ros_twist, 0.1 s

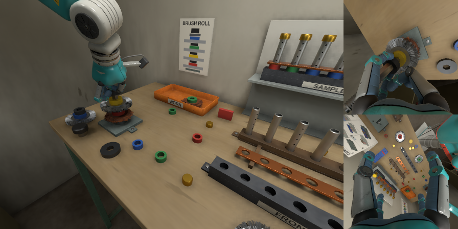R 355 -270 558, 0 0 -100, 0 100 0, 126, tips 0 -73 123, 72 0 123, 0 72 123, -72 0 123. L 444 389 120, 28 34 -90, 14 -94 -31, 0, tips 0 -23 85, 29 0 126, 0 -30 126, -19 0 91. Base. Head 28 31. Camera 156 42 305, 75 40 -52, 47 -88 0

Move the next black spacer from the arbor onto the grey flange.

right_twist: {linear: {x: 0.000, y: 0.000, z: 0.000}, angular: {x: 0.00, y: 0.00, z: 0.00}}
right_gripper: {position: 0.126}
right_thumb: {thumb_x: 0.000, thumb_y: 0.000, thumb_z: 0.000}
right_index: {index_x: 0.000, index_y: 0.000, index_z: 0.000}
right_middle: {middle_x: 0.000, middle_y: 0.000, middle_z: 0.000}
right_ring: {ring_x: 0.000, ring_y: 0.000, ring_z: 0.000}
left_twist: {linear: {x: 0.001, y: 0.000, z: 0.232}, angular: {x: 0.00, y: 0.00, z: 0.00}}
left_gripper: {position: 0.000}
left_thumb: {thumb_x: 0.000, thumb_y: 0.000, thumb_z: 0.000}
left_index: {index_x: 0.000, index_y: 0.000, index_z: 0.000}
left_middle: {middle_x: 0.000, middle_y: 0.000, middle_z: 0.000}
left_ring: {ring_x: 0.000, ring_y: 0.000, ring_z: 0.000}
cmd_vel: {linear: {x: 0.000, y: 0.000}, angular: {z: 0.00}}
head: {pan: 0.00, tilt: 0.00}
